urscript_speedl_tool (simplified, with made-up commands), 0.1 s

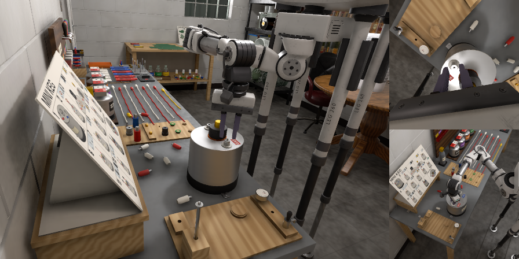R 120 316 646, 0 100 -1, -99 0 15, 25. Base. Camera 518, 3 43 90, 100 -7 0

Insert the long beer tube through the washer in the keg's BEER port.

speedl(in_tool([0.186, 0.017, -0.042, -0.01, 0.01, 0.59]), a=5)
rq_move(186)
set_base([0.000, 0.000, 0.00])
